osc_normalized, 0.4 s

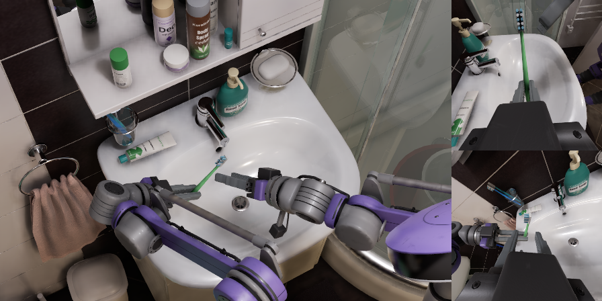R 426 89 1024, 74 36 -56, -7 -80 -60, 36. L 467 154 936, 0 -79 -61, -100 0 0, 9. Camera -178 457 2480, 40 -24 -88, -48 -88 2

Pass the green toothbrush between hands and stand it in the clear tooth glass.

[0.000, 0.000, 0.000, 0.000, 0.000, 0.000, 0.09, -0.002, 0.003, 0.007, -0.014, 0.000, 0.006, 0.99]
